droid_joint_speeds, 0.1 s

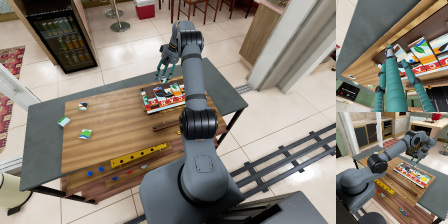R joints 19 0 60 56 -3 84 -47, 683 -108 89, 3 34 -94, -7 -94 -34, 58. Torso joints 824. Base. Camera 6 143 767, 52 -22 -82, -39 -92 0

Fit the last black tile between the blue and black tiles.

[-0.01, 0.00, -0.02, 0.04, 0.01, -0.03, 0.02, 0.60, 0.000, 0.000, 0.000, 0.00]
